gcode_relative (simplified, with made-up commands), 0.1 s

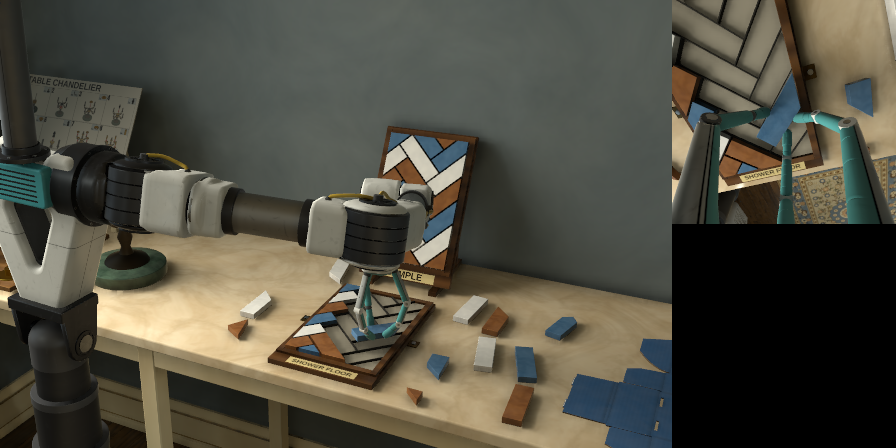R 429 -451 48, 0 0 -100, -70 -71 0, 34, tips 0 -30 199, 15 14 198, -14 14 197. Base. Camera -964 -1071 916, 82 42 -38, 46 -89 0

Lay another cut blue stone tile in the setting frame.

G91 G1 X-0.4 Y-0.4 Z0.3 A0.0 B0.0 C0.0 S18.9
